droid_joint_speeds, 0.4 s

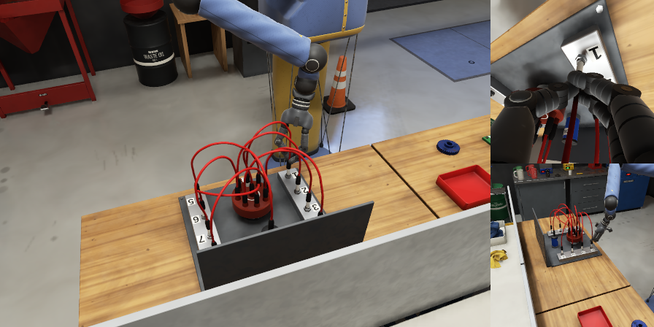R joints 102 52 -124 117 -75 -28 95, 701 -430 138, 28 -32 -91, 53 84 -13, 0, tips 0 -2 173, 15 3 174, -15 15 179. Torso joints 836. Base. Camera 1609 -845 1003, -71 20 -67, 30 95 -4

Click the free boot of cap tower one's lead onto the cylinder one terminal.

[0.04, 0.01, 0.02, 0.03, -0.05, 0.03, 0.02, 1.00, 0.000, 0.000, 0.000, 0.000, 0.000, 0.000, 0.000, 0.000, 0.000, 0.000, 0.000, 0.000, 0.000]
